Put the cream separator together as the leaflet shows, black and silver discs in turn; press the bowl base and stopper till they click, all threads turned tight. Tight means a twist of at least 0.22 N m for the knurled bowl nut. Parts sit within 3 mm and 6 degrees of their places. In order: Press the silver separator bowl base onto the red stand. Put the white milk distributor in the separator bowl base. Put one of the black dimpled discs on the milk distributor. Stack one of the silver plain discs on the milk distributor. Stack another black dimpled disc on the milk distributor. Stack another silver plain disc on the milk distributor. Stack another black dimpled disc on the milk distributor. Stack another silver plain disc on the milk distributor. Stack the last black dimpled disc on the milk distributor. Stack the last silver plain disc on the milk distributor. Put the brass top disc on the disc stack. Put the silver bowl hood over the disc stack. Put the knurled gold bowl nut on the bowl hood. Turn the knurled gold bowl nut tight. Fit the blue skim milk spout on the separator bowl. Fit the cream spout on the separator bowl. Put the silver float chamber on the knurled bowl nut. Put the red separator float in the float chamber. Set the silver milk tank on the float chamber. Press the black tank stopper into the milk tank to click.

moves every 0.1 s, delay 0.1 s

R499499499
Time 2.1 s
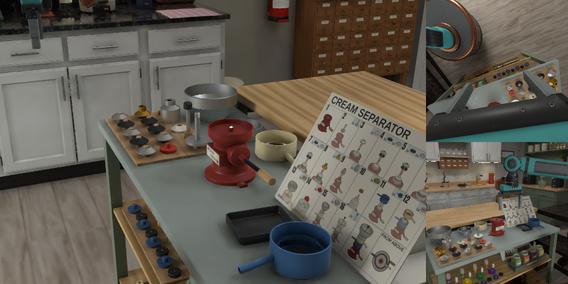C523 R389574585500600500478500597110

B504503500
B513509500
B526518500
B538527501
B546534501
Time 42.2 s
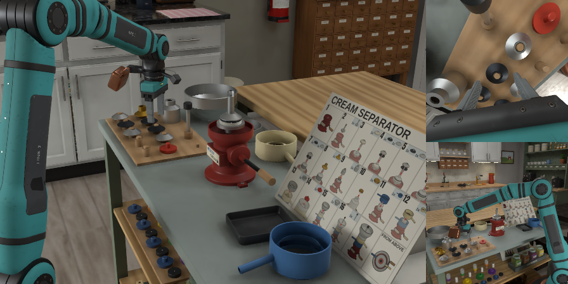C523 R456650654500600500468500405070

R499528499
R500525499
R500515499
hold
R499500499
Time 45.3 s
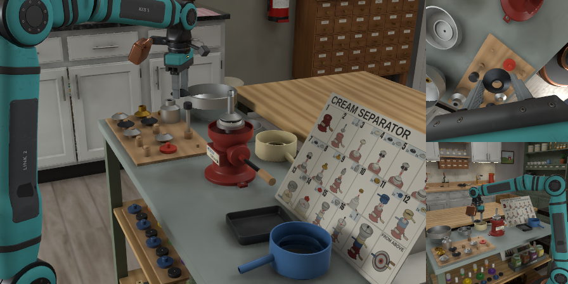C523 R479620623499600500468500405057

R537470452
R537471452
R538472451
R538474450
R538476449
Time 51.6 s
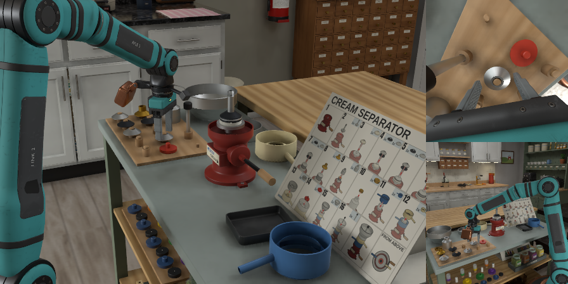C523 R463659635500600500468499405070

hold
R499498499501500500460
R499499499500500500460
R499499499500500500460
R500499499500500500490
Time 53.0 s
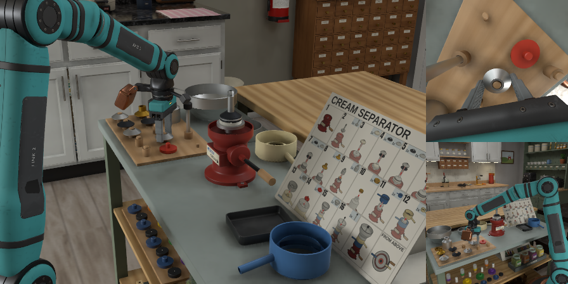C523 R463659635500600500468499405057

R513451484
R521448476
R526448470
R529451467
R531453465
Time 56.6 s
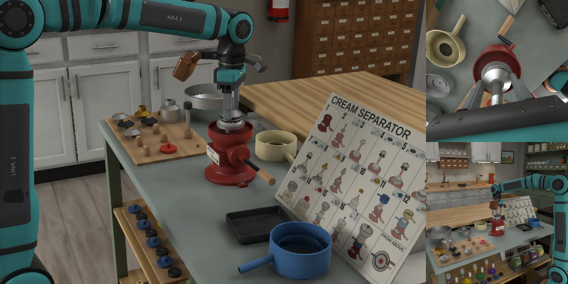C523 R513622579500600500468500405057

hold
hold
hold
R499490499
R498475500
R496458505
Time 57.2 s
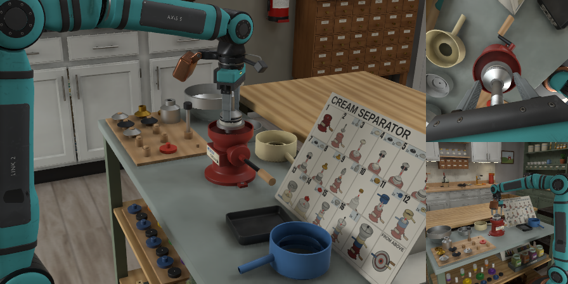C523 R513622579500600500468499405070

R491446511
R484444521
R476449531
R469462542
R464476549
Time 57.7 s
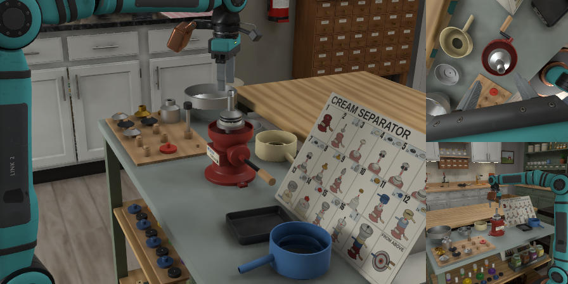C523 R509601586500600500468500405070

R462490553
R460500554
R460508554
R460514553
R461519553
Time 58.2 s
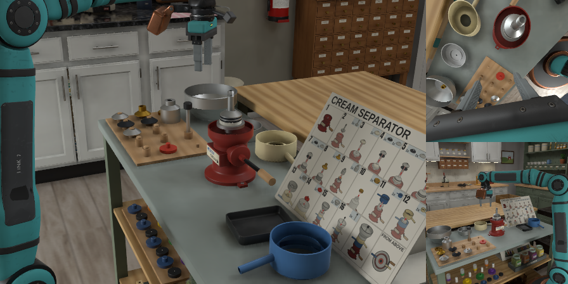C523 R493596608500600499468499405070

R462523552
R462526551
R463528550
R463530548
R464532548
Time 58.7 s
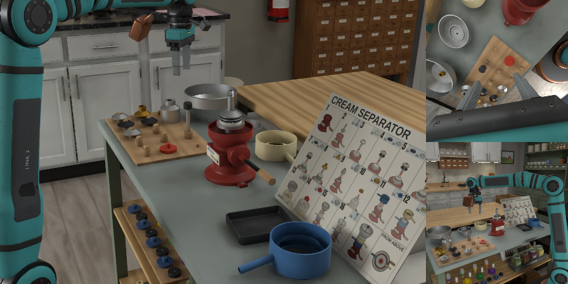C523 R477606631500600499468499405070

R465535547
R466536546
R466539545
R467540544
R468543543
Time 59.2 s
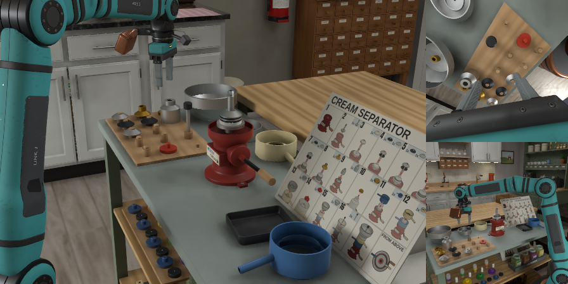C523 R463621652500600499468499405070

R470545541
R472546537
R476546531
R483541521
R490532511
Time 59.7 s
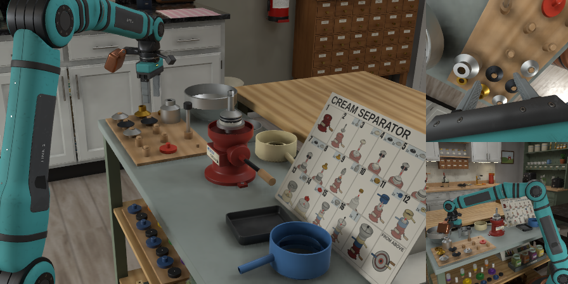C523 R450641669500600499468499405070

R496520504
R499509500
hold
hold
hold
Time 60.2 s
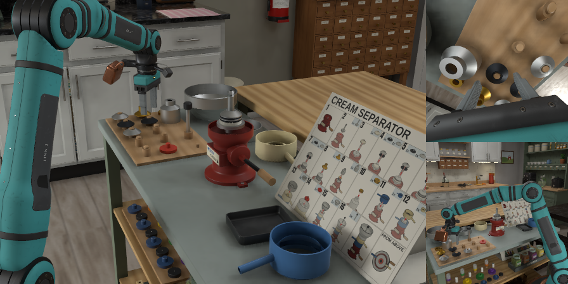C523 R448650673500600499468499405070

R499510499
R498521499
R498528500
R499524500
R500515499
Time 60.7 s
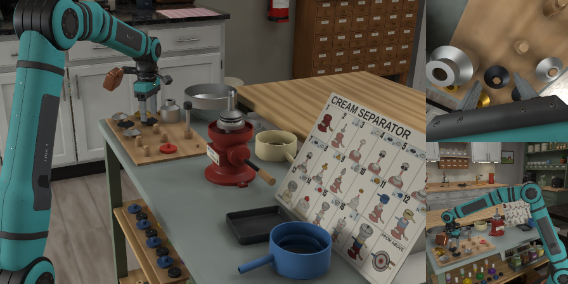C523 R448658673500600499468499405070

hold
hold
R499498499501500500460
R499498499501500500460
R499498499500500500460
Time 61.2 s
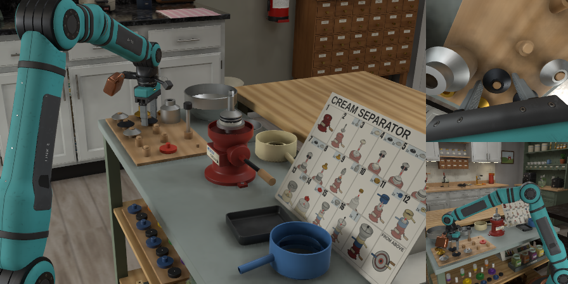C523 R448661673500600500468500405058

R500498499500500500490
R500499500500500500490
R500498499500500500490
R499498499
hold
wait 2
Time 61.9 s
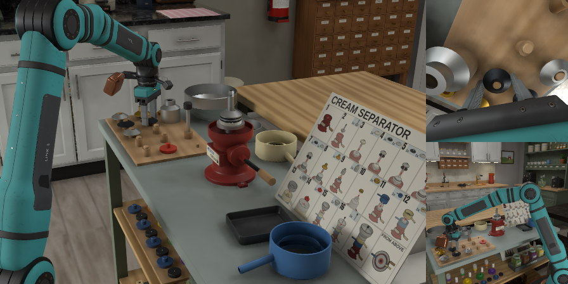C523 R448661673499600500468499405057

hold
R500487499
R501475497
R508461488
R516456476
R525455464
R529456457
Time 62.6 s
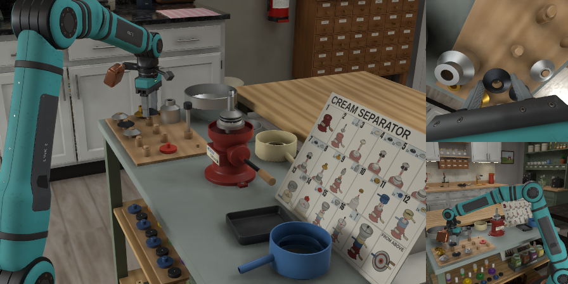C523 R450650669499600500468500405057

R532460453500500499500
R533462452
R534464450
R535465450
R535466449
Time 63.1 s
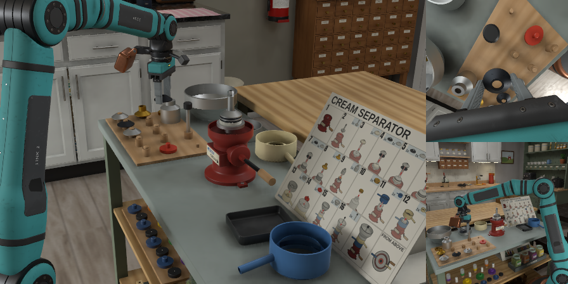C523 R464633650500600501468500405057

R536467449
R535468448
R536469448
R536470448
R537471448
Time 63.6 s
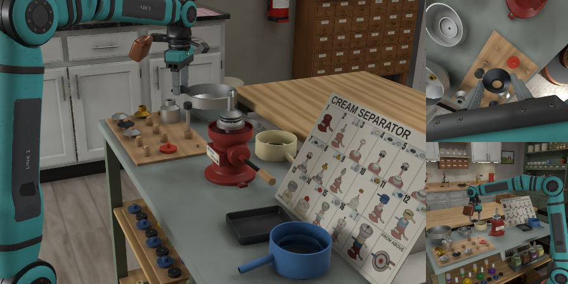C523 R479620628500600501468500405057

R537472447
R537473447
R537474446
R538475446
R538477445
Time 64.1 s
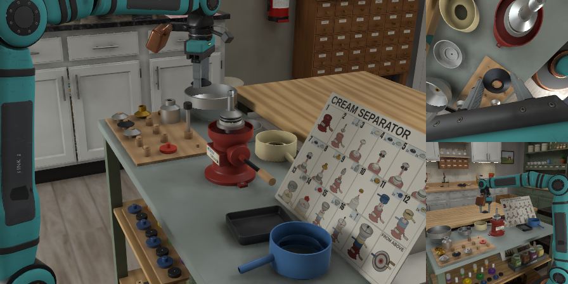C523 R495608605500600501468501405057

R538479446
R535486450
R530494457
R521504471
R511511483
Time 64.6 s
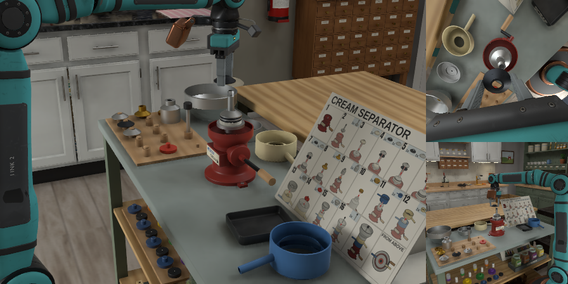C523 R510601583500600501468501405057

R504510494
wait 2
R499499499
hold
R499500499
R499506499
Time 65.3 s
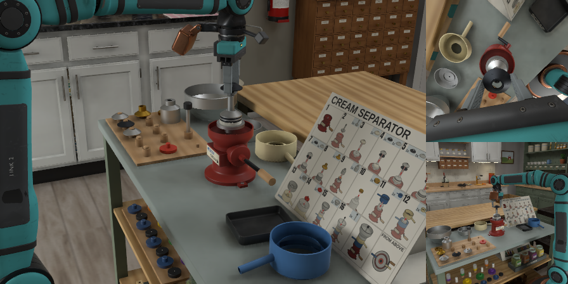C523 R513604579500600500468500405057

R499513499
R499518499
R499520500
R499525499
R499530499
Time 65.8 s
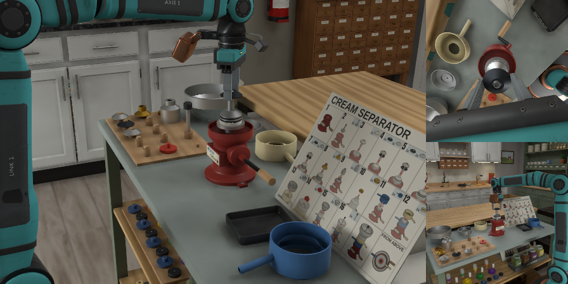C523 R513610579500600500468500405057

R499529499
R499522499
R499511499
R499504499
hold
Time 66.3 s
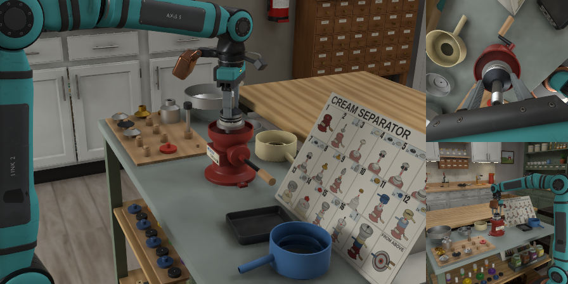C523 R513621579500600500468500405057

hold
R499500499500500500513
hold
hold
hold
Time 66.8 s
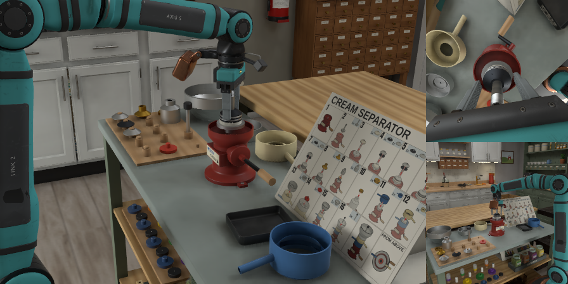C523 R513621579500600500468500405070

R497491501
R494478504
R483470513
R469471525
R456482536
R449494542
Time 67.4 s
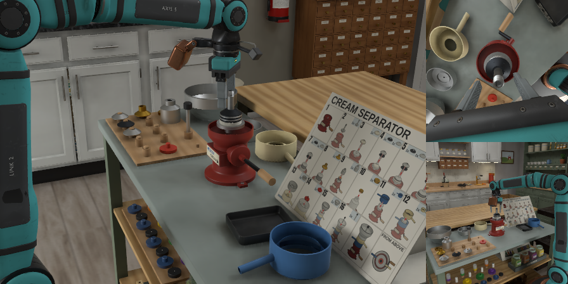C523 R508614583500600500468500405070

R447505544
R446512544
R447517544
R448519543
R449522542
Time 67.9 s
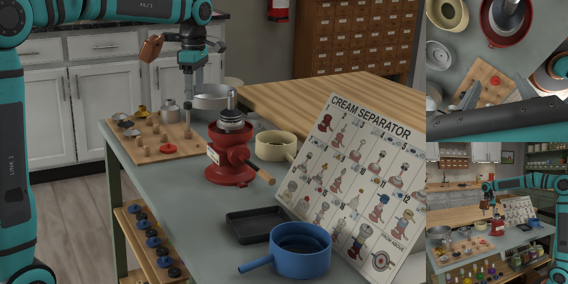C523 R487615603501600499468499405070

R449524542
R449525542
R449527541
R450529540
R451530540
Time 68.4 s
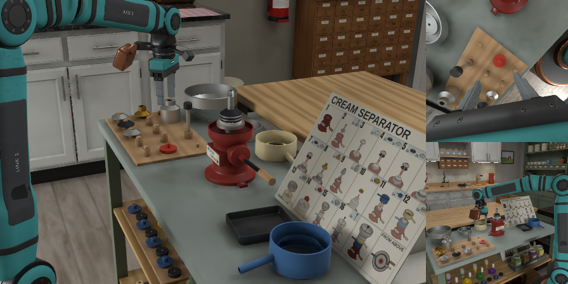C523 R465626621501600499468499405070

R452531540
R452533540
R455534537
R460533533
R470530524
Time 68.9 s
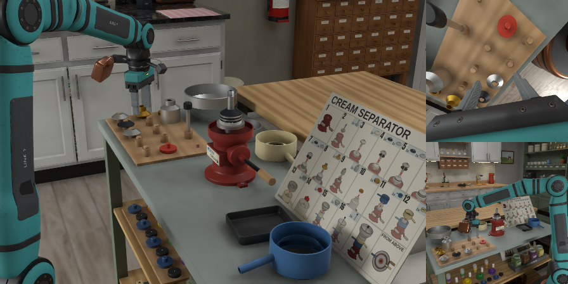C523 R445640639501600499468499405070

R481525514
R491518506
hold
hold
hold
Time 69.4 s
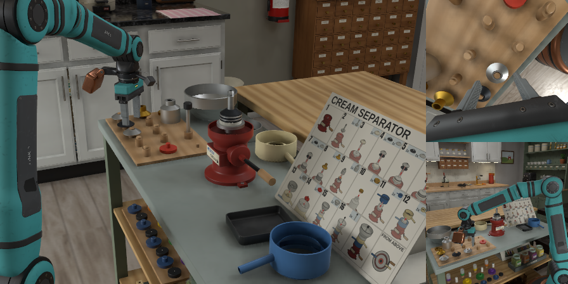C523 R437650646500600500468500405070

hold
R499511499
R499522499
R499529499
R499524499
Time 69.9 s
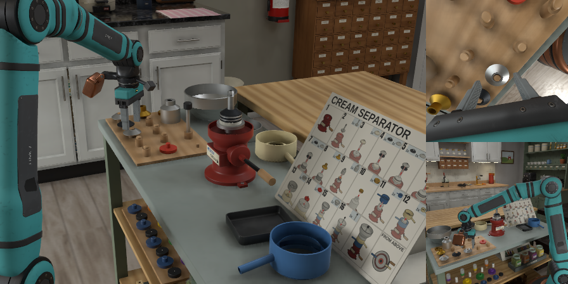C523 R437655646500600500468500405070

R499514499
hold
hold
R500499499500500500460
R500499499500500500460
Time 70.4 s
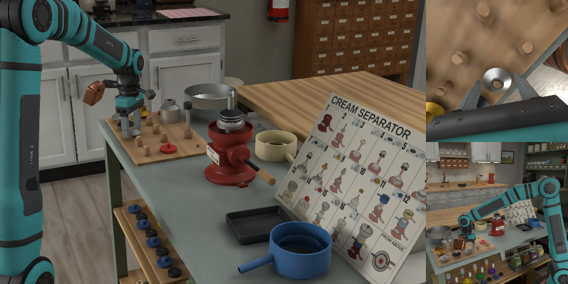C523 R436660646500600500468500405069

R500499499500500500460
R499499499501500500490
R499499499501500500490
R499499499500500500490
hold
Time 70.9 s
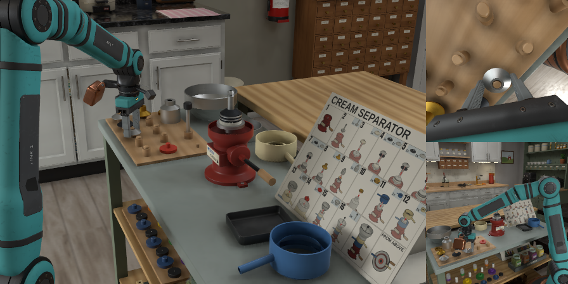C523 R436660646500600500468500405057

hold
hold
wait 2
R500487499
R501475499
R506458494
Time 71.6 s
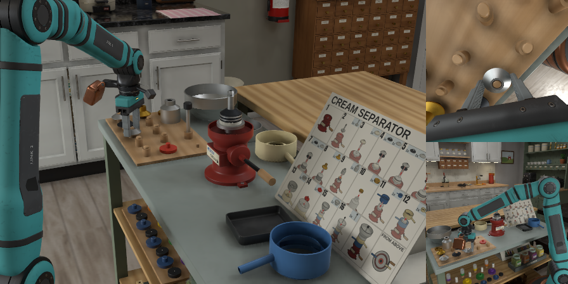C523 R437659646500600499468499405057

R512449488
R522445480
R529448474
R535454469
R538458466
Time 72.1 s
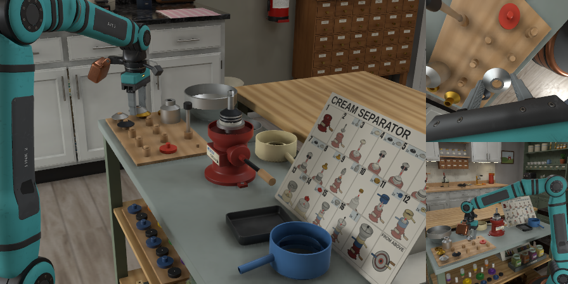C523 R444638639500600500468500405057

R540462464
R542464463
R543467462
R544469462
R544470461
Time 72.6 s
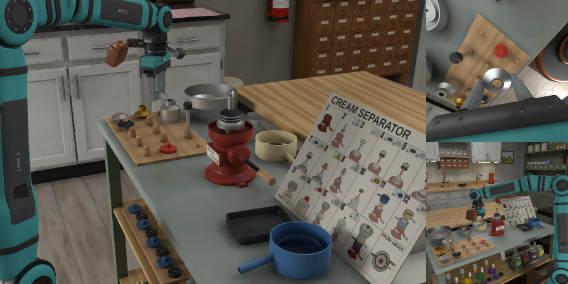C523 R462623624499600500468500405057

R545472460
R545474460
R546475459
R546476459
R547478458
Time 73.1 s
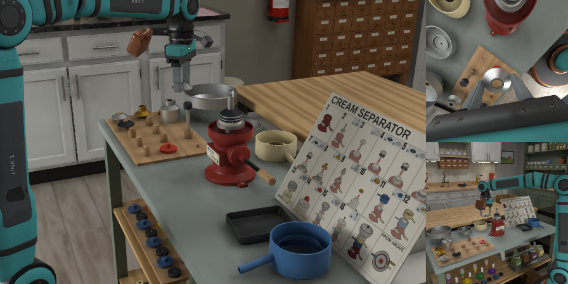C523 R482611607499600500468500405057

R547479459
R548480458
R548483458
R547486459
R541491464
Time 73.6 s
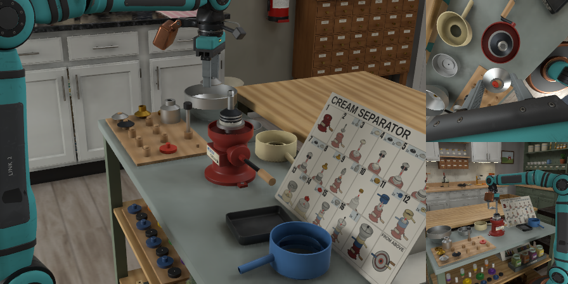C523 R502603589499600500468500405057

R533496471
R521504481
R511509490
R503508496
R500504498
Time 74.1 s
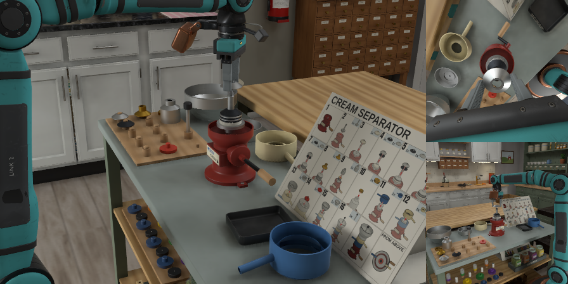C523 R513603579500600500468500405057

hold
hold
hold
R499505500
R499512500
R499517500
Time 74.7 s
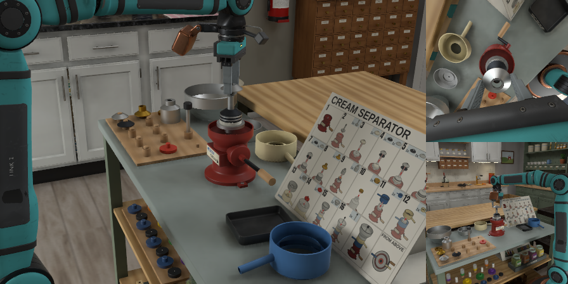C523 R513605579500600500468500405057

R499519499
R499524499
R499528499
R499526499
R499520499
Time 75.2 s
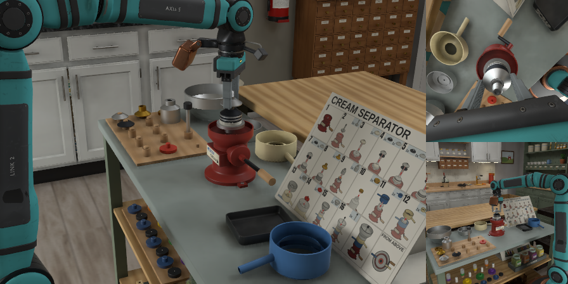C523 R513616579500600499468499405057

R499510498
hold
hold
hold
hold
R499499499500500500513
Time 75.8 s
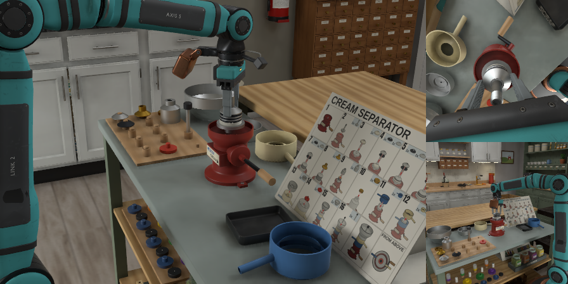C523 R513620579500600500468500405057

hold
hold
hold
R498492501
R495479504
R487467512
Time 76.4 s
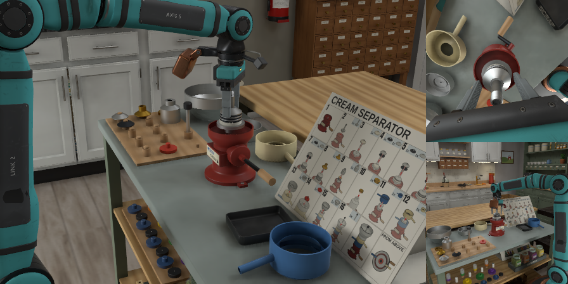C523 R513620579500600499468499405070

R475462523
R464467534
R457475542
R454484545
R453490546
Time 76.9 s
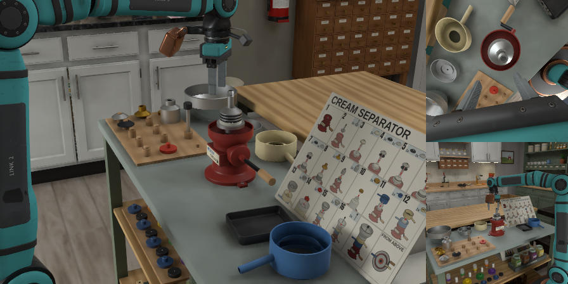C523 R502606590500600499468499405070

R452495546
R452499546
R452503546
R452506546
R452508546
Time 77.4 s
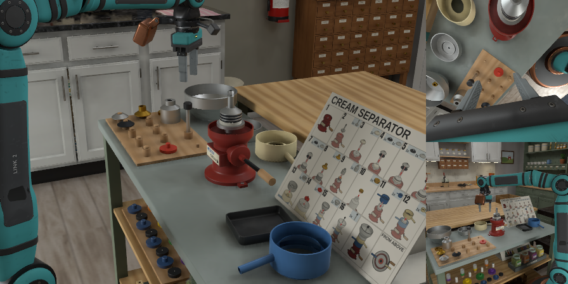C523 R482604611500600499468499405070

R452511545
R453513545
R453516545
R454518545
R454521544
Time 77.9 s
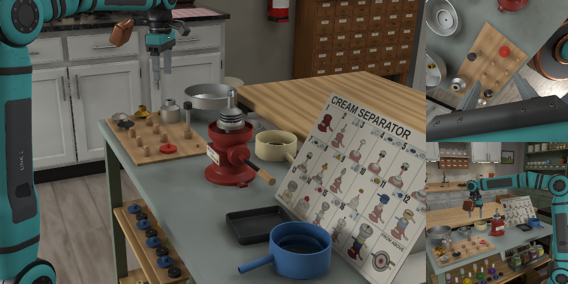C523 R462609631500600499468499405070

R455524543
R456528542
R458532540
R460536538
R463541535
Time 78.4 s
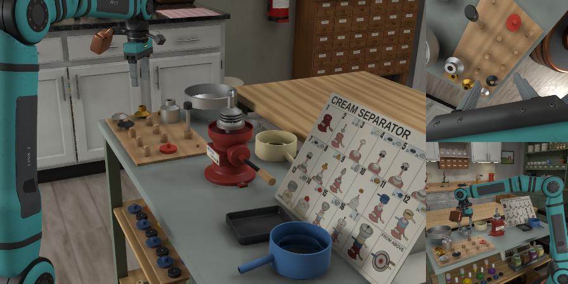C523 R444620650500600499468499405070

R466547532
R473550526
R480551518
R488544510
R494534504
